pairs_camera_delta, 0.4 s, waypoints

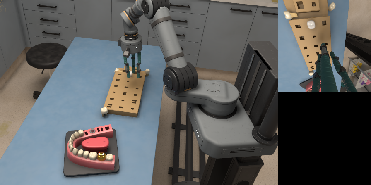R -28 -97 1513, 4 80 60, 88 -31 35, 41. Base. Camera 1869, 5 -77 -64

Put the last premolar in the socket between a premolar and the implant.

position x=+78 y=-50 z=+128 rotation rx=-2.1 ry=+20.1 rz=+15.7
